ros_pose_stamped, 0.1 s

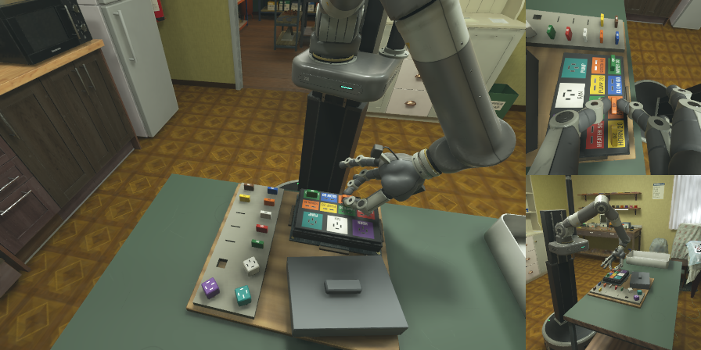R 397 220 85, 12 -64 -76, -96 -28 8, 8, tips 0 -16 175, 30 97 176, 0 15 178, -30 95 176. Base. Camera 898 282 580, -61 -41 -68, -54 84 -1
pose: {position: {x: 0.3966, y: 0.2198, z: 0.0853}, orientation: {x: 0.760, y: -0.550, z: 0.253, w: 0.237}}
gripper: {position: 0.0077}
thumb: {thumb_x: 0.0000, thumb_y: -0.0160, thumb_z: 0.1753}
index: {index_x: 0.0303, index_y: 0.0967, index_z: 0.1759}
middle: {middle_x: 0.0000, middle_y: 0.0150, middle_z: 0.1782}
ring: {ring_x: -0.0303, ring_y: 0.0946, ring_z: 0.1761}
base: {forward: 0.0000, left: 0.0000, turn_left: 0.000}

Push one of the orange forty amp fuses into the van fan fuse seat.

pose: {position: {x: 0.3965, y: 0.2196, z: 0.0851}, orientation: {x: 0.760, y: -0.549, z: 0.253, w: 0.237}}
gripper: {position: 0.0123}
thumb: {thumb_x: 0.0000, thumb_y: -0.0181, thumb_z: 0.1744}
index: {index_x: 0.0303, index_y: 0.0963, index_z: 0.1761}
middle: {middle_x: 0.0000, middle_y: 0.0171, middle_z: 0.1773}
ring: {ring_x: -0.0303, ring_y: 0.0945, ring_z: 0.1762}
